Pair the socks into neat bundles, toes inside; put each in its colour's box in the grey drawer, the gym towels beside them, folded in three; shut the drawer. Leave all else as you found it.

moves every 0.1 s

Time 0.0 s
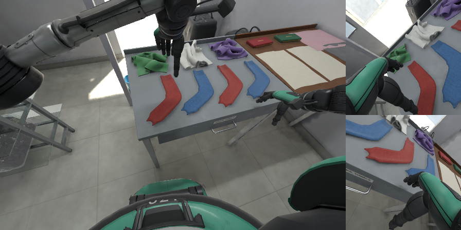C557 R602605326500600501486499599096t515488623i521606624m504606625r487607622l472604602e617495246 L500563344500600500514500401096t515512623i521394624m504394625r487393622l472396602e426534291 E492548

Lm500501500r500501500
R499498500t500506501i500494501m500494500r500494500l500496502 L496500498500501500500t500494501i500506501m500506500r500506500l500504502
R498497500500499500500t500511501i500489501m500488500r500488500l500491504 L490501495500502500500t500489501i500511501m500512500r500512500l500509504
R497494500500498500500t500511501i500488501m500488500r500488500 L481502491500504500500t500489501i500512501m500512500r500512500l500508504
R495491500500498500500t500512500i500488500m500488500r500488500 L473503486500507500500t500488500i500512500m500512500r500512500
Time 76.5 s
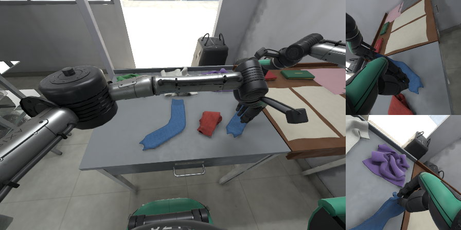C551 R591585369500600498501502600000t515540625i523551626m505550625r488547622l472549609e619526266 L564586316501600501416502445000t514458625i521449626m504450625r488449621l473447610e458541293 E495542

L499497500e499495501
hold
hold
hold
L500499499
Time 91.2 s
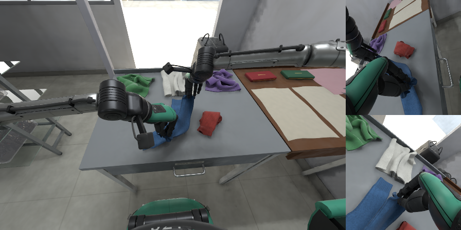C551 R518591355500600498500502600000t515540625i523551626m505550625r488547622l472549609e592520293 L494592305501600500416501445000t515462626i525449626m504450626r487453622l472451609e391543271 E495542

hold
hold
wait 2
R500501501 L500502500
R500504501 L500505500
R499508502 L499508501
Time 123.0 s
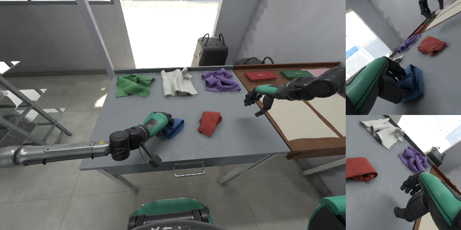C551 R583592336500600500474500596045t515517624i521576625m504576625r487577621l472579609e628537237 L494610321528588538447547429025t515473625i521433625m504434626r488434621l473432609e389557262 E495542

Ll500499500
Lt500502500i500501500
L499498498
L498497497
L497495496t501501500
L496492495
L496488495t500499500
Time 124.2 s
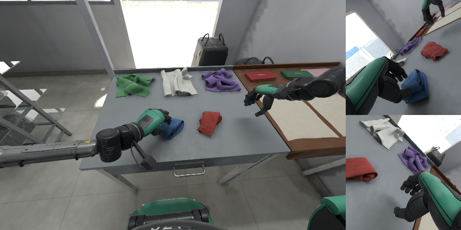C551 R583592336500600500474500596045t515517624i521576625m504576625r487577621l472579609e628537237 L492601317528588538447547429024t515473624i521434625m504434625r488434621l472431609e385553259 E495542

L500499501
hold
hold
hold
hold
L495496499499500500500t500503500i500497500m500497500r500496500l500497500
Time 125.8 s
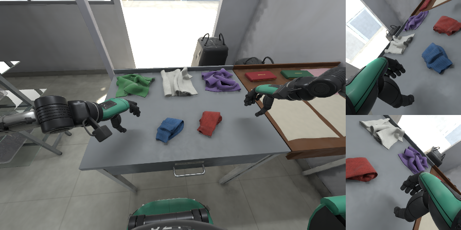C551 R583592336500600500474500596045t515517624i521576625m504576625r487577621l472579609e628537237 L458593317509599514452516414060t515490625i521416625m504416625r488415621l472413609e374535242 E495542

L462499503490495506500
L466499503491496505500
L471499502493496504500
L479499502495497503500
L486499502497498502500
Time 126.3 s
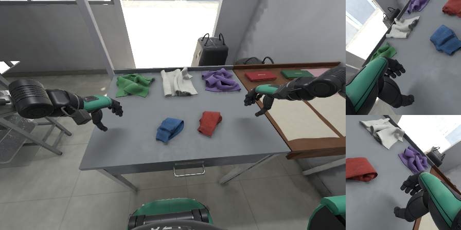C551 R583592336500600500474500596045t515517624i521576625m504576625r487577621l472579609e628537237 L443593318501600501457501410060t515490625i521416625m504416625r488415621l472413609e373533236 E495542

L493500501
L498500500
hold
hold
L505500500499500501500
L511500499
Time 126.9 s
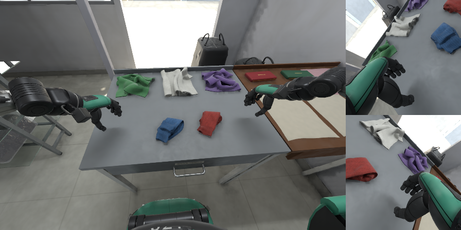C551 R583592336500600500474500596045t515517624i521576625m504576625r487577621l472579609e628537237 L443593318500600500457500410060t515490625i521416625m504416625r488415621l472413609e373533236 E495542

L517500499498501501500
L522500499497502502500e506494523
L528499499496503502500
L531499499496503502500
L533500499496502502500
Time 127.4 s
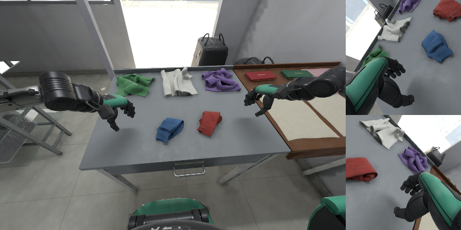C551 R583592335500600500474500596045t515517624i521576625m504576625r487577621l472579609e628537237 L456593317497600493454493412060t515490625i521416625m504416625r488415621l472413609e377531249 E495542

L533500500496502503500
L533499500496503503500
L533499500495503502500e522493533
L533500500495503502500
L533500501495504503500
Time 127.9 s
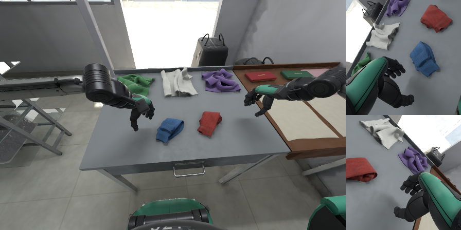C551 R583592336500600500474500596045t515517624i521576625m504576625r487577621l472579609e628537237 L474594317491598485450482415060t515490625i521416625m504416625r488415621l472413609e388529268 E495542

L533500501495504503500
L533500502495503503500
L533501503496503502500
L531503504496503502500e529497522
L528508506
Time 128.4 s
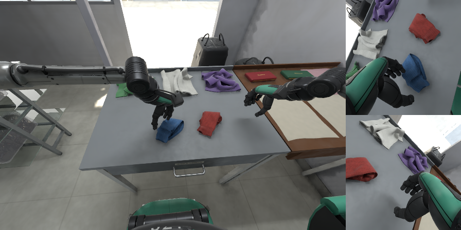C551 R583592336500600500474500596045t515517624i521576625m504576625r487577621l472579609e628537237 L491594319485596477446472420060t515490625i521416625m504416625r488415621l472413609e404528282 E495542

L524515507
L516520505
L507520503
L502516500
L500511499
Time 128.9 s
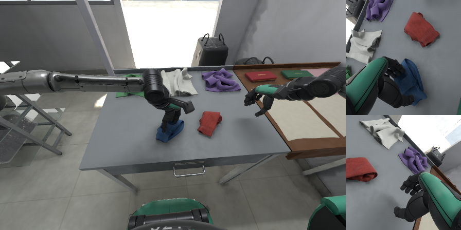C551 R583592336500600500474500596045t515517624i521576625m504576625r487577621l472579609e628537237 L497604321485596477446472420060t515490625i521416625m504416625r488415621l472413609e411532287 E495542

hold
L500501500
hold
hold
L498500498
L497500496
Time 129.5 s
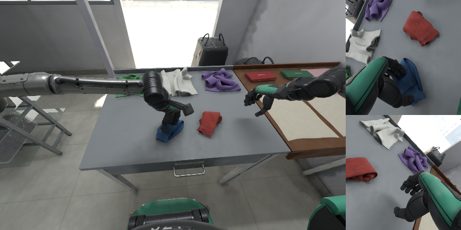C551 R583592336500600500474500596045t515517624i521576625m504576625r487577621l472579609e628537237 L496605320485596477446473420060t515490625i521416625m504416625r488415621l472413609e411533287 E495542

L495499494
L494499491
L493499489
L492499488
L491498488
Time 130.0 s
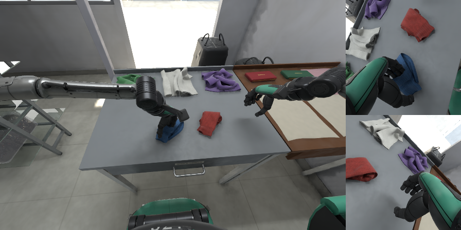C551 R583592336500600500474500596045t515517624i521576625m504576625r487577621l472579609e628537237 L493604315485596477446473420060t515490625i521416625m504416625r488415621l472413609e407533284 E495542

L492497488e490494494
L492497488
L492498488
L491500488
L491501488
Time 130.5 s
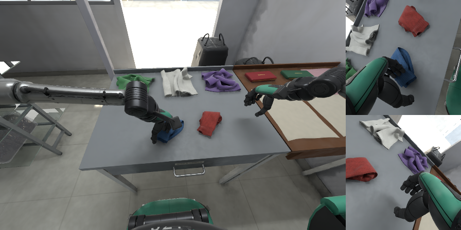C551 R583592336500600500474500596045t515517624i521576625m504576625r487577621l472579609e628537237 L488604308485596477446473420060t515490625i521416625m504416625r488415621l472413609e402531281 E495542

L492501487
L492500488
L492499488
L492497488
L493493489
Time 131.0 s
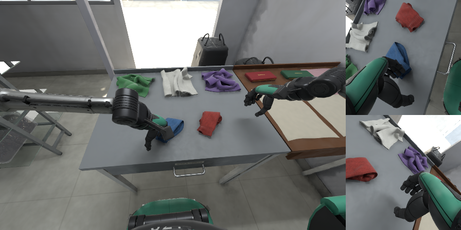C551 R583592336500600500474500596045t515517624i521576625m504576625r487577621l472579609e628537237 L484603302485596477446473420060t515490625i521416625m504416625r488415621l472413609e397531277 E495542

L494490491
L495488494
L497487495
L498487497
L498489498
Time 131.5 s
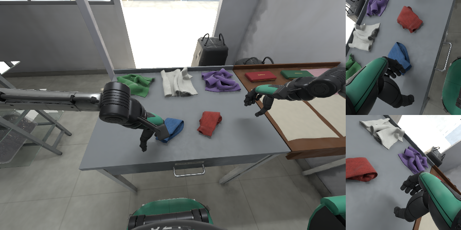C551 R583592336500600500474500596045t515517624i521576625m504576625r487577621l472579609e628537237 L482596299485596477446473420060t515490625i521416625m504416625r488415621l472413609e393529274 E495542

L499492499
L500495500
L500497500
hold
hold
hold
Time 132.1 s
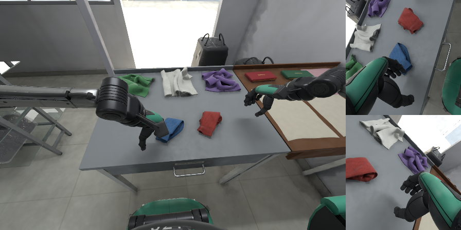C551 R583592336500600500474500596045t515517624i521576625m504576625r487577621l472579609e628537237 L482595299485596477446473420060t515490625i521416625m504416625r488415621l472413609e393528274 E495542

B497501500
B489504500
B477507499
B465511499
B454515499
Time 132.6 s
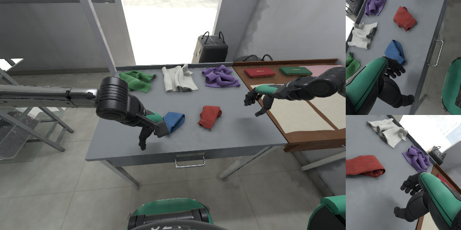C551 R583592335500600500474500596045t515517624i521576625m504576625r487577621l472579609e628537238 L482595299485596477446472420060t515490625i521416625m504416625r488415621l472413609e393528275 E495542

B447518499
B442519499
B440519499
B440519498
B444519498
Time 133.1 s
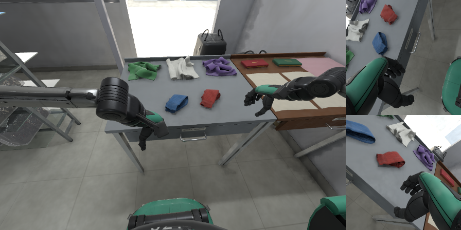C551 R583592336500600500474500596045t515517624i521576625m504576625r487577621l472579609e628537240 L482595299485596477446473420060t515490625i521416625m504416625r488415621l472413609e394528277 E495542

B450517499
B458514499
B469510499
B481506500
hold
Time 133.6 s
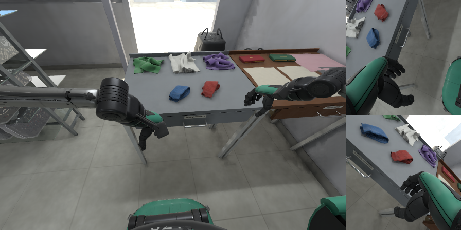C551 R583591336500600501474499596045t515517624i521576625m504576625r487577621l472579609e628537238 L482594299485596478446473420060t515490625i521416625m504416625r488415621l472413609e393528275 E495542

hold
hold
hold
hold
hold
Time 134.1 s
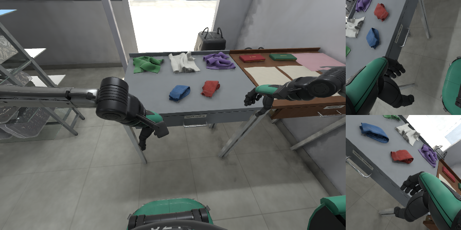C551 R583592336500600500474500596045t515517624i521576625m504576625r487577621l472579609e628537237 L482595299485596477446473420060t515490625i521416625m504416625r488415621l472413609e393528274 E495542

hold
hold
R495501496502500500500t500501500r500498500l500498500 L493499501501500500500
R488502491504501501500t500506500i500497500m500499500 L485498502502499499500
R481505485505502501500t500502500i500498500m500498500l500499500 L475497503502499498500
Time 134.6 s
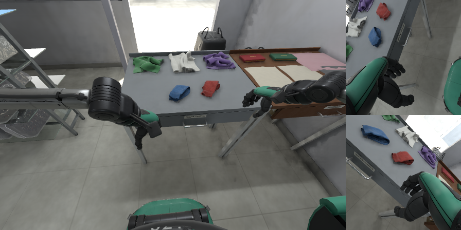C551 R580593333499600504475496597041t515519624i521575625m504576625r487576621l472577609e628537235 L478594300486597479446475419060t515490625i521416625m504416625r488415621l472413609e390528271 E495542

R475508482507502502500t500506500i500497500l500499500 L468497505503498498500
R469511481510503502500t501513497i500494499m500496499 L461497507504498498500
R465514482511503502500t500499500i500500501m500500501 L456496508505498497500
R464516485512503503500i500502501m500500501 L454496509505498497500
R464518488512503503500e500495517 L454497510505497497500
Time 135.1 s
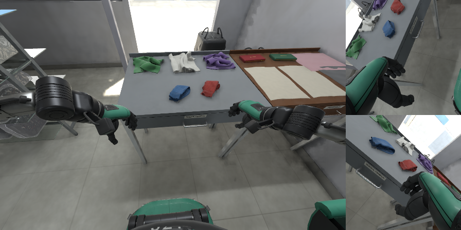C551 R563600325496597523480477595038t515521624i521574626m504574626r487575621l472577609e628539231 L456592304492599487448484416060t515490625i521416625m504416625r488415621l472413609e376531249 E495542

R464521492512503503500i500501500e499493533 L454498511505497497500
R464523496513503503500 L454499511505497497500
R465525501513503503500e489505556 L455499512505497498500
R465527506512504502500e481516563 L456499513504496498500
R467531511511504502500e474524562 L458500513504496498500
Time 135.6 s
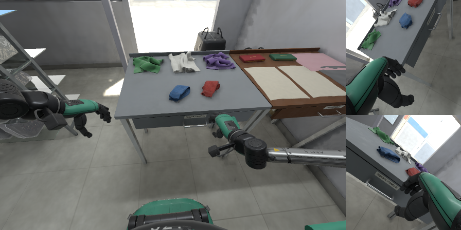C551 R543613326494590544487456589040t515520624i521574626m504574626r487575621l472577609e623540256 L432592311498600495454494412060t515490625i521416625m504416625r488415621l472413609e371533226 E495542

R470531515511503502500e469527554 L462500512503496498500
R475527516510502502500e470526541 L469500510503496499500
R481523514507502501500e473522529 L476499508503497499500
R488517511505502500500 L483500506502498499500
R492511508503501500500 L489499504
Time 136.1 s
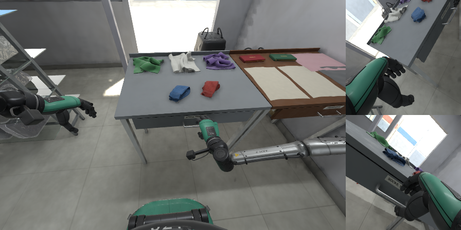C551 R533626334494583556492444582040t515520624i521574626m504574626r487575621l472577609e609553277 L418592316500600500458500409060t515490625i521416625m504416625r488415621l472413609e371534219 E495542

R496506504 L494500502
R499502502501500500500
R501500500
hold
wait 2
R500500501t500501500i500498499m500499499r500496500l500497500
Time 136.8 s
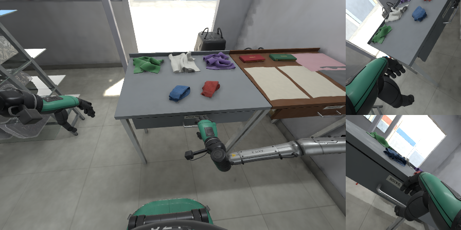C551 R532627335494582557492443581040t515520624i521574626m504574626r487575621l472577609e607554278 L417592316500600500458500409060t515490625i521416625m504416625r488415621l472413609e371534219 E495542

R499501501t500507499i500495499m500497499
R498503501t500502500i500497500m500497500r500498500l500499500
R498504502t500504500i500498500m500499500r500499500l500499500
R498504502t500498500i500501500
R498505502t500499500
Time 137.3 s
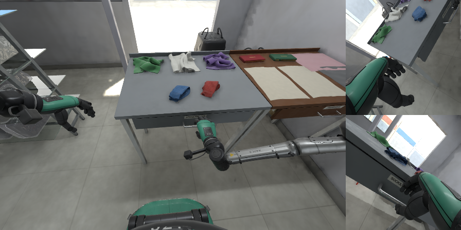C551 R531629336495582557492443581033t515524624i521570625m504572625r487572621l472574609e606555279 L417592316500600500458500409060t515490625i521416625m504416625r488415621l472413609e371534219 E495542

R498505503t500499500i500501500m500499500
R499504503
R499504503i500499500
R499505503
R499505502
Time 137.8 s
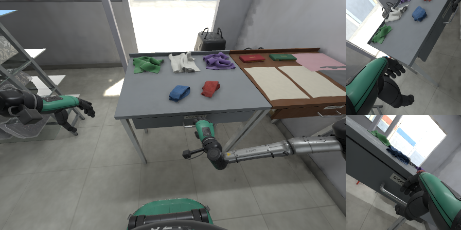C551 R531631337494582557492443581033t515523624i521571625m504571625r487572621l472574609e604557280 L417592316500600500458500409060t515490625i521416625m504416625r488415621l472413609e371534219 E495542

R499504502
R499504503
R500505503
R500505503
R499504503
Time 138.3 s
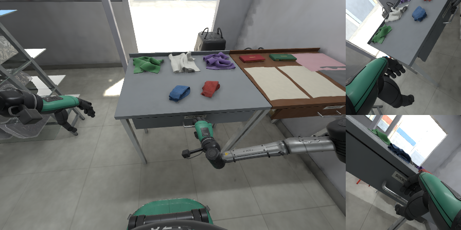C551 R530634339495582557492443582033t515523624i521570625m504571625r487572621l472574609e603558280 L417592316500600500458500409060t515490625i521416625m504416625r488415621l472413609e371534219 E495542

R499504503e496500505
R499504503
R500504504
R500504503
R500503501
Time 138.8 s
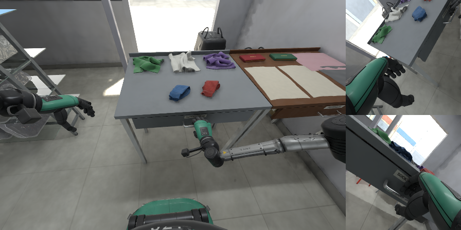C551 R530636340495582557492443581033t515523624i521570625m504571625r487572621l472574609e601559282 L417592316500600500458500409060t515490625i521416625m504416625r488415621l472413609e371534219 E495542

hold
R500500501
hold
R500500500
Rt500501500i500499500m500498500r500498500l500498500
Rt500504500i500496500m500496500r500495500l500495500
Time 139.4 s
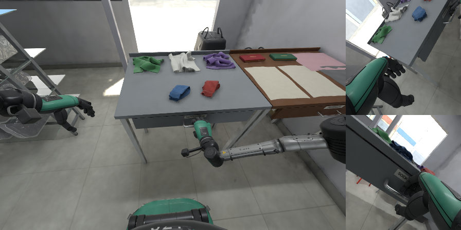C551 R530636341494582557492443582033t515523624i521570625m504570625r487571621l472573609e601559282 L417592316500600500458500409060t515490625i521416625m504416625r488415621l472413609e371534219 E495542

Rm500495500
Ri500496500m500495500r500495500l500495500
Rt500503500i500496500m500495500r500495500l500495500
Rt500503500i500496500m500495500r500495500l500494500
Rt500503500i500496500m500501500r500495500l500494500
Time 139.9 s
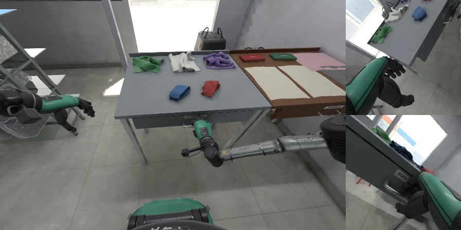C551 R530636341494582557492443581022t515528624i521565625m504564626r487563621l472565609e601559282 L417592316500600500458500409060t515490625i521416625m504416625r488415621l472413609e371534219 E495542

Rt500503500i500501500r500495500l501494500
Rt500503500i500501500r500495500l501494500
Rt500504500r501500500l500494500
Rt500504500l500494500
Rt500504500l500495500
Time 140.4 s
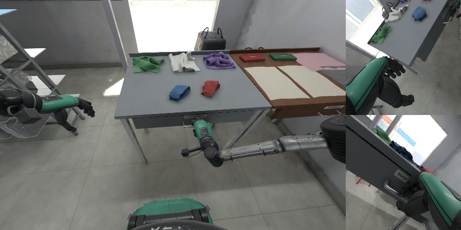C551 R530636341495582557492443581018t515533624i521565625m504566625r488561622l472556610e601559282 L417592316500600500458500409060t515490625i521416625m504416625r488415621l472413609e371534219 E495542

Rt500504500
Rr500499500
Rt500503500
Rt500503500
Rt499503500
Rt499503500
Rt500503500
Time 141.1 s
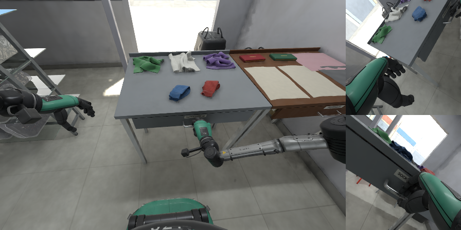C551 R530636341495582557492443581011t515540624i521565625m504566625r488562622l472553610e601559282 L417592316500600500458500409060t515490625i521416625m504416625r488415621l472413609e371534219 E495542

Rt500503500
Rl500502500
Rt501505498i500496499m500498499r500498499l500509500
hold
hold
Rt500502499i500496499m500498500l500502500
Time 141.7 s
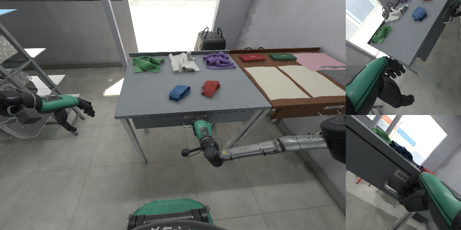C551 R530636341495582557492443581003t516546622i521564625m504565625r488561622l472561610e601559282 L417592316500600500458500409060t515490625i521416625m504416625r488415621l472413609e371534219 E495542

hold
hold
Rr500499500
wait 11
R500500500
hold
hold
hold
hold
hold
Rt500497501i500499500l500501500
R500499500t499489502i500502500m500502500r500504500l500505500
Rt499481502i500505500m500505500r500506500l500508500
Rt499481501i500506500r500508500l500508500
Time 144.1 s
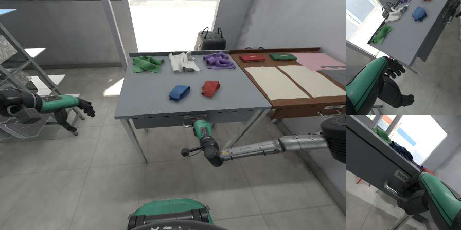C551 R530636341494582557492443582018t515534624i521566625m504567625r488565622l472567610e601559282 L417592316500600500458500409060t515490625i521416625m504416625r488415621l472413609e371534219 E495542

Rt500487501
hold
hold
hold
R500500501
R500499502
